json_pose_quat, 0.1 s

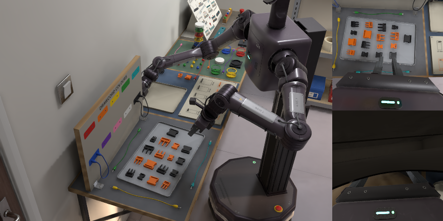R 697 -176 64, 67 70 -26, -18 -19 -97, 108. L 463 204 157, 40 -29 -87, -59 -81 0, 24. Base. Camera 816 1412 1276, -15 -77 -63, -98 20 0
{"right": {"position": [0.697, -0.176, 0.064], "rotation": [0.564, -0.737, 0.296, -0.227], "gripper": 0.108}, "left": {"position": [0.463, 0.204, 0.157], "rotation": [0.078, 0.919, -0.300, 0.243], "gripper": 0.024}, "base": [0.000, 0.000, 0.000]}

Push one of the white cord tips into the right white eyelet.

{"right": {"position": [0.691, -0.187, 0.058], "rotation": [0.553, -0.743, 0.302, -0.225], "gripper": 0.110}, "left": {"position": [0.463, 0.203, 0.157]}}
